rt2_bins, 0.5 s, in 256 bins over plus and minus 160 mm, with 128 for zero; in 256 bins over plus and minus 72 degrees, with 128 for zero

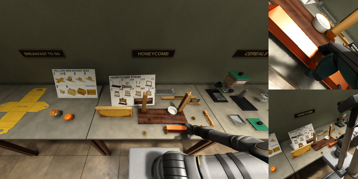R 321 -237 22, -8 6 -99, 100 0 -8, 21, tips 13 23 102, 20 63 104, 4 50 102. Base. Head 0 45. Camera 20 157 784, 71 0 -71, 0 -100 0

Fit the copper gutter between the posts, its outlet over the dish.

0 141 128 173 128 128 128 235 128 128 128 128 128 128 128 128 128 128 128 128 128 128
